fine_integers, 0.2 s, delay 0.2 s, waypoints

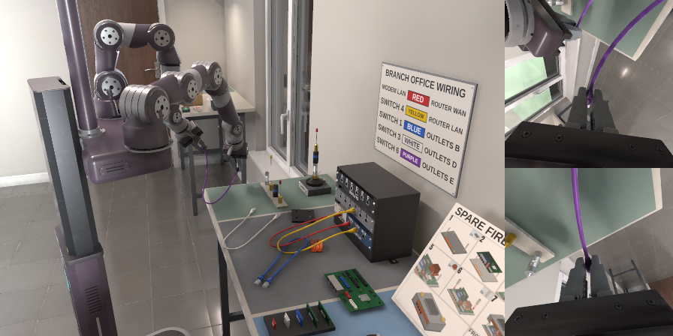R 517 153 94, 23 29 -93, -78 62 0, 12. L 386 216 194, 62 28 -73, -78 21 -58, 12. Base. Camera -237 -1248 735, 47 80 -38, 86 -51 -2
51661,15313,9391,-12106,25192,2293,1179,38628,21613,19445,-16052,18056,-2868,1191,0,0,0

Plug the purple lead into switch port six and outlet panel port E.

51438,15245,19373,-12231,25151,2210,35,39465,20217,24572,-13729,20085,-2430,0,-9,24,-5
